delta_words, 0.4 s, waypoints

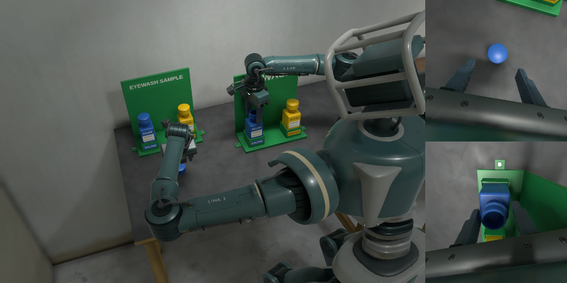R 99 867 1107, 0 100 -1, -52 1 85, 52. L -169 913 942, -12 91 40, 96 0 30, 69. Base. Camera 997, -4 66 75, 100 6 0

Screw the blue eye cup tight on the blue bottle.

R right 0 ccw 55 tipleft 1 L right 0 B500500500
